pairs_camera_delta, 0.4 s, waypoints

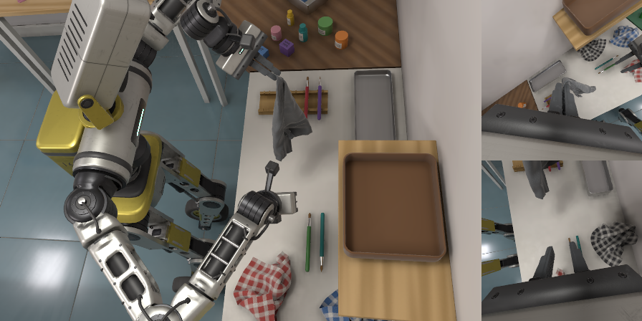R 106 98 1082, 36 -1 93, 93 -7 -36, 30. L 73 -197 971, 75 40 54, -57 80 19, 2. Base. Camera 1222, -17 -45 -88

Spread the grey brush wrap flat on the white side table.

R: position x=+1 y=-1 z=+4 rotation rx=+1.4 ry=+0.4 rz=-0.7 grip=+1 | L: position x=+3 y=+6 z=+11 rotation rx=+13.1 ry=+3.3 rz=+11.5 grip=+2
